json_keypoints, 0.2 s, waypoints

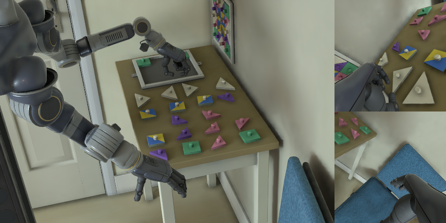R 342 -318 92, 0 0 -100, 100 0 0, 96, tips 15 -12 123, 21 106 124, 4 106 125, -13 107 122, -28 104 102. L 547 357 51, 4 -1 -100, -92 40 -4, 11, tips 18 -28 106, 18 -66 108, 6 -43 74, -9 -40 66, -21 -39 60. Base. Camera 226 -1346 1001, 13 83 -54, 97 -21 -9
{"right": {"points": [342.6, -318.2, 211.9, 284.3, -318.4, 92.0, 400.3, -318.3, 91.7], "thumb": [14.9, -12.0, 123.1], "index": [21.1, 105.6, 124.2], "middle": [4.0, 106.3, 125.3], "ring": [-12.5, 106.7, 121.6], "little": [-28.1, 104.4, 102.2]}, "left": {"points": [542.2, 359.0, 171.1, 532.5, 363.4, 50.6, 560.8, 351.1, 51.8], "thumb": [17.8, -28.4, 106.4], "index": [17.7, -65.5, 107.9], "middle": [6.5, -43.1, 73.9], "ring": [-9.5, -40.1, 65.7], "little": [-21.3, -39.3, 59.7]}, "base": [0.0, 0.0, 0.000]}

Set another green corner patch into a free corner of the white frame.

{"right": {"points": [342.5, -318.3, 212.0, 284.3, -318.4, 92.1, 400.3, -318.4, 92.0]}, "left": {"points": [561.2, 307.8, 171.1, 551.7, 311.8, 50.6, 579.9, 300.1, 51.9], "thumb": [17.7, -28.5, 106.0], "index": [17.7, -65.3, 107.9], "middle": [6.5, -43.3, 73.2], "little": [-21.1, -39.3, 59.8]}}
